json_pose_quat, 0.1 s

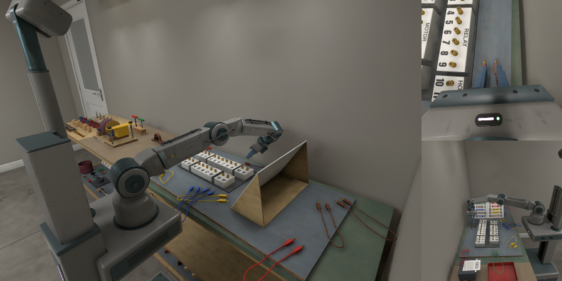R 745 -67 78, -4 60 -80, 100 5 -1, 21. Base. Camera -260 -674 629, 69 62 -36, 65 -75 -4
{"arm": {"position": [0.745, -0.067, 0.078], "rotation": [0.234, -0.656, -0.685, -0.214], "gripper": 0.021}, "base": [0.000, 0.000, 0.000]}

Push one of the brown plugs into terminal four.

{"arm": {"position": [0.752, -0.068, 0.070], "rotation": [0.232, -0.663, -0.676, -0.221]}}
